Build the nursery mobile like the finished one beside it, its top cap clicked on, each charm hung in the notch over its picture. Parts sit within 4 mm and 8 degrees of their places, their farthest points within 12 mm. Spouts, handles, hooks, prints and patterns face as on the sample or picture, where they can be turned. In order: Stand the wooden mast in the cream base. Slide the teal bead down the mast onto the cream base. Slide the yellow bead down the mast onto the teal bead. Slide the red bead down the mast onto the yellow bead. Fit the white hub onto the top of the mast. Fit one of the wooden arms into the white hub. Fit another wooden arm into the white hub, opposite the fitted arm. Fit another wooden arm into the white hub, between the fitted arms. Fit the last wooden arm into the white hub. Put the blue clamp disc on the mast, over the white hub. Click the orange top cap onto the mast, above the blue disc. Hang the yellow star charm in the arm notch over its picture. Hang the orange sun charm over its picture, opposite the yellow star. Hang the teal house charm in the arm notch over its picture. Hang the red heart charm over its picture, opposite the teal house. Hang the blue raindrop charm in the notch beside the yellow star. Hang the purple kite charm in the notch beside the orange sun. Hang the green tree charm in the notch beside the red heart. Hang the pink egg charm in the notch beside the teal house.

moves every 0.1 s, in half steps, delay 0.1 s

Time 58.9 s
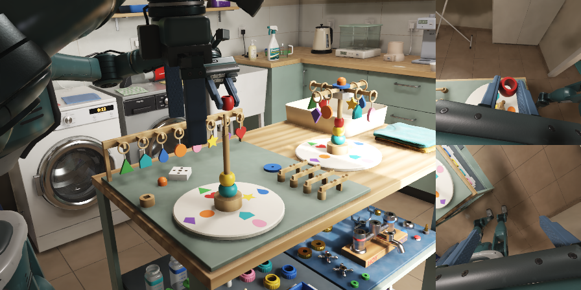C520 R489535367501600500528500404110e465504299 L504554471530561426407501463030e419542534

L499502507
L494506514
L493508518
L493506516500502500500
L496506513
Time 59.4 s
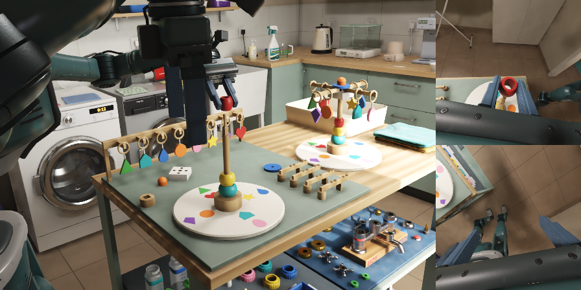C520 R489535367501600500528500404110e465504299 L503556473530560426407501463030e417543535

L497510508
L497518503
L500524500
L501526499
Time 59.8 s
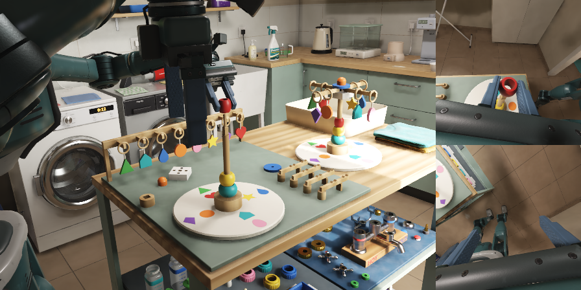C520 R489535367501600500528500404110e465504299 L502558475529561426407501464030e416543535

L500526500
L500528500
L500526500
L500516500
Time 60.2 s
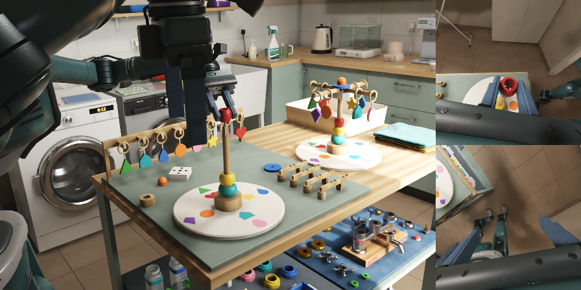C520 R489535367501600500528500404110e465504299 L502564475529561426407501464030e415546534

hold
hold
L500508500501498501500
L500518500
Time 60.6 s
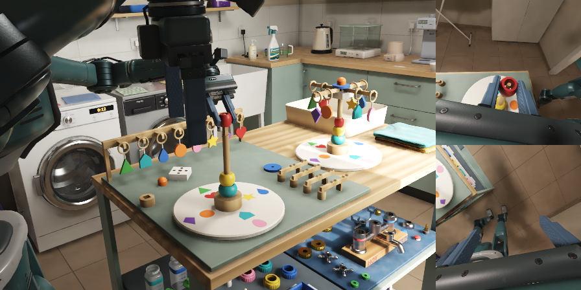C520 R489535367501600500528500404110e465504299 L502566475529561426407501464030e415546534

L500522500
L500522500
L500520500
L500518500
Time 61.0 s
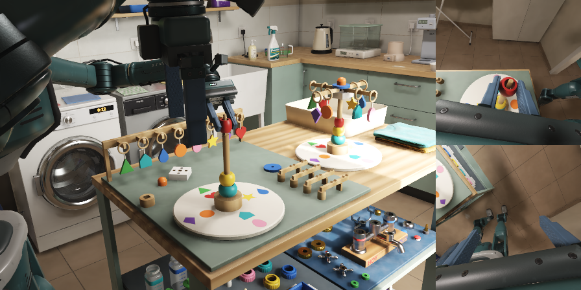C520 R489535367501600500528500404110e465504299 L503571475530561427407501463030e414548534

hold
hold
hold
L499526501
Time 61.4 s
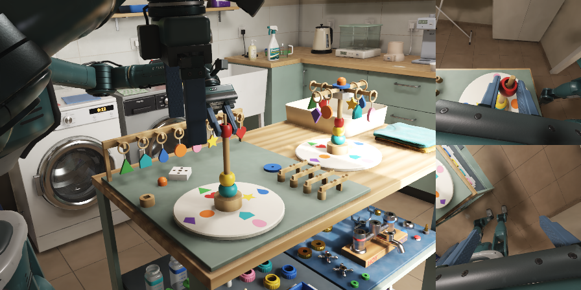C520 R489535367501600500528500404110e465504299 L503572475530561427407501463030e414549534

L500554503
L501574501
L500578500
L497570500
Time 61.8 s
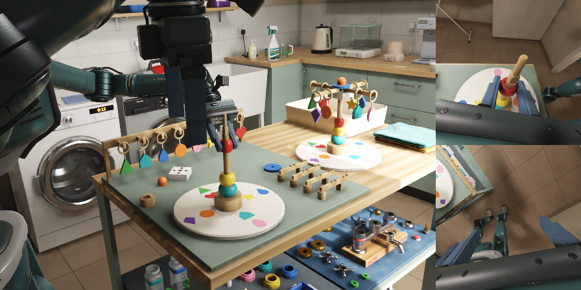C520 R489535367501600500528500404110e465504299 L503587475529561426407501463030e413554532

L499558501
L500542500
L500528500
L500512500
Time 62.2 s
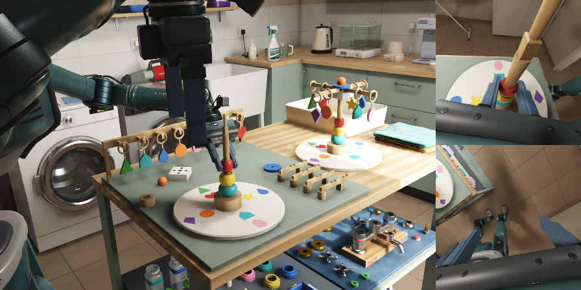C520 R489535367501600500528500404110e465504299 L503596475530561427407501463030e413558530

hold
hold
L500500500500500500514
hold
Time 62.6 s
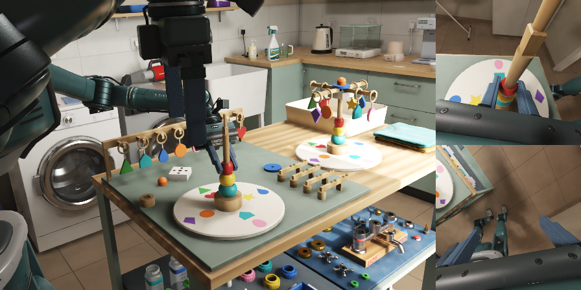C520 R489535367501600500528500404110e465504299 L503597475530561427407501463030e413558530

hold
hold
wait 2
L494486517500500500530
L487472535
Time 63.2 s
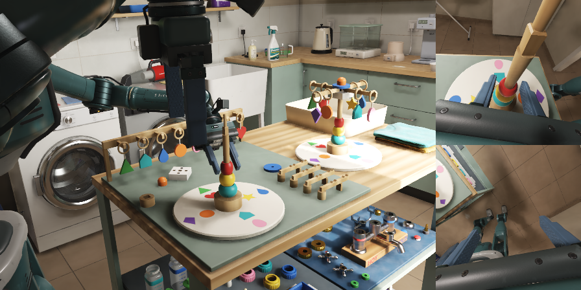C520 R489535367501600500528500404110e465504299 L502596475530561427407501463044e413558530

L483466542
L480468545503498500500
L472484554513488504500
L460502565524474513500
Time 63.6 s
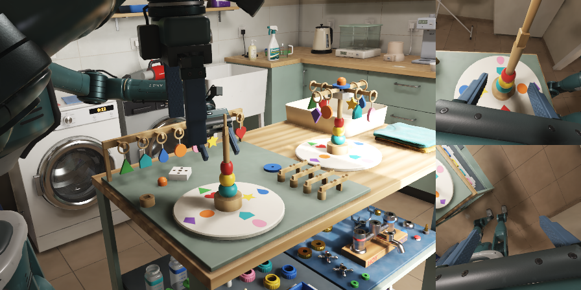C520 R489535367501600500528500404110e465504299 L497590487532564431409502460074e405552536

L451520578537460523500
L446532588545448531500
L443538591542440537500
L441540593538436541500
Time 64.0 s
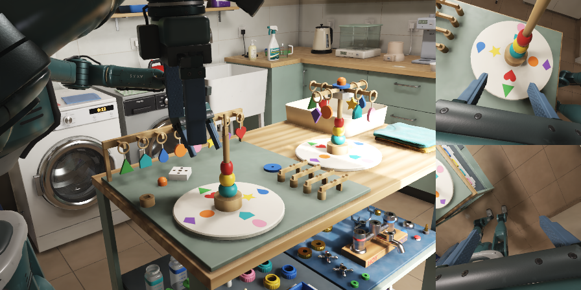C520 R489535367501600500528500404110e465504299 L486596505535588466429501429074e394543541

L436544598533434544500
L434548598527434547500
L434556592518442544500
L442558578513454538500
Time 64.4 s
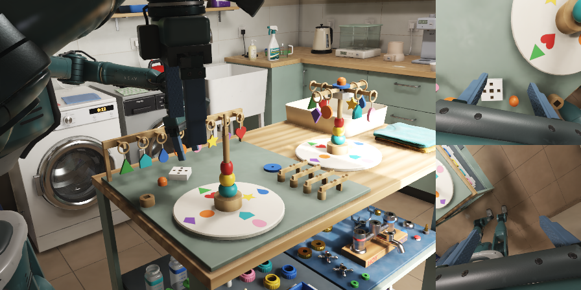C520 R489535367501600500528500404110e465504299 L473605524515599495465500406074e392541542

L459556552507472524500
L479546527504488510500
L492526508
hold
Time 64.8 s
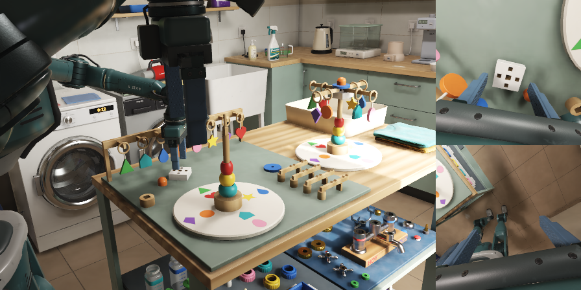C520 R489535367501600500528500404110e465504299 L466616534500600501483501401074e393543541

hold
hold
L501520501497502500500e504502499
L501538501e508506497
L501542499
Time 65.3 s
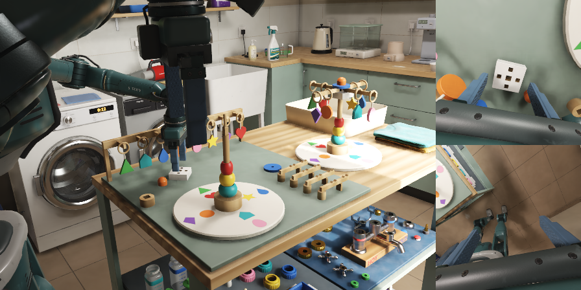C520 R489535367501600500528500404110e465504299 L466619534500600500482500402074e394544541

L501534499
L500520500
L500506500
hold
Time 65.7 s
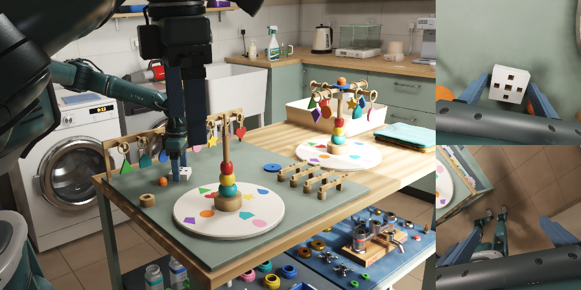C520 R489535367501600500528500404110e465504299 L466625534500600500482500402074e395546540

hold
L499500501500500500460
L500500500500500500460
L500500500500500500460
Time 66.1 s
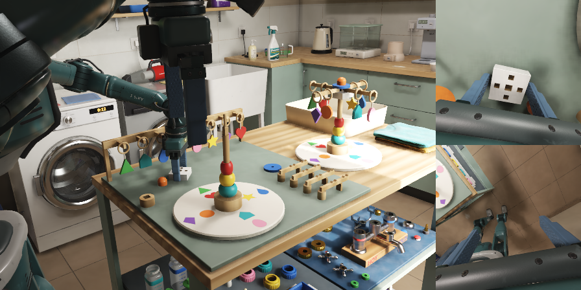C520 R489535367501600500528500404110e465504299 L466625534501600500482500402064e395546540

L500500500500500500460
L500500500500500500490
L500500500500500500490
L500500500500500500490
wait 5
L500476500
L500450500
L501430496
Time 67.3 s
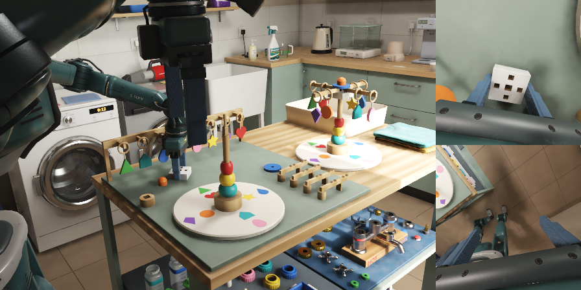C520 R489535367501600500528500404110e465504299 L466621534501600500482500402058e394544541

L504418490500502500500
L514402472500508500500
L523394452500516500500
L534394435499526501500
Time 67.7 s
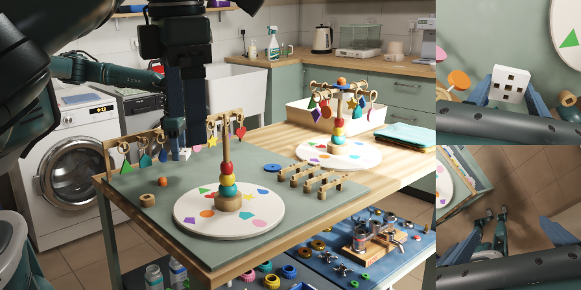C520 R489535367501600500528500404110e465504299 L468602529501600500478501403058e394539542

L541400428499532501500
L548406424500536500500
L551408424500538500500
L552410422500540500500
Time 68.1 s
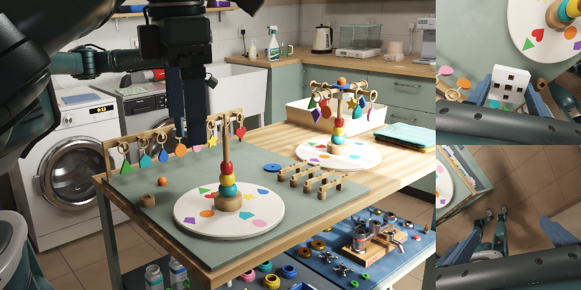C520 R489535367501600500528500404110e465504299 L476583516501600500458501409058e405537540

L554412421500540500500e583456470
L555414419500538500500e583430465
Re500500500 L554416421500536500500e575416459
L549430428499532499500e564422456
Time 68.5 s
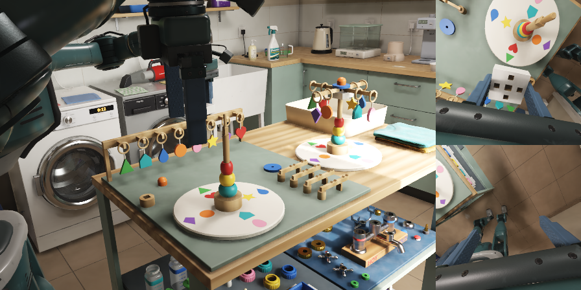C520 R489535367501600500528500404110e465504299 L487563498501600500433501426058e423528533

L541448439499524499500e549442459
L528478458500514500500e533472470
L517502475500506500500
L507508490
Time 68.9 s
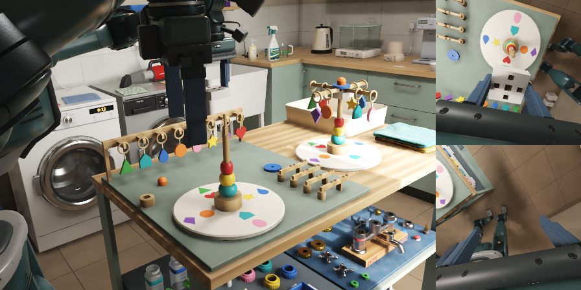C520 R489535367501600500528500404110e465504299 L496552485500600500420501440058e435515525

hold
L500500500499500499500
L500500500
L501502499
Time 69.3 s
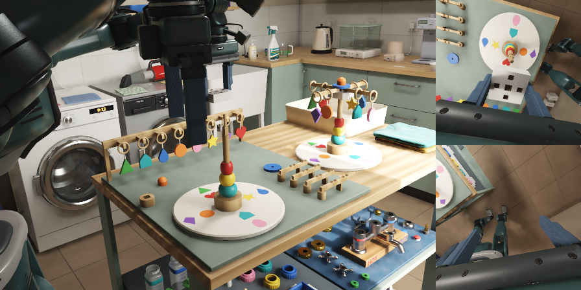C520 R489535367501600500528500404110e465504299 L497553483501600500420501441058e436516524

L507506490
L514512480
L518516476
L518518476
